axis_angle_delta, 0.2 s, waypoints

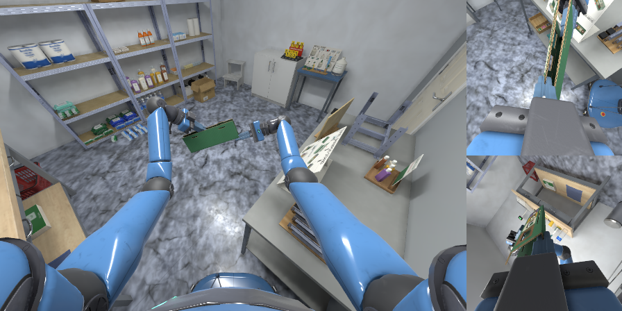R 698 -12 1094, -9 94 -33, -59 -32 -74, 2. L 709 153 1132, 26 -67 -70, -96 -17 -20, 2. Base. Camera 110 1 1601, 68 1 -74, 1 -100 0

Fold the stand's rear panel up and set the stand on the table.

right position: 0.0 -0.2 -0.1; rotation: -0.17 -0.93 -0.32 1.3; gripper: 0.0
left position: -0.1 0.1 0.1; rotation: -0.42 0.20 -0.89 0.7; gripper: 0.0
base: 0.0 0.0 0.0
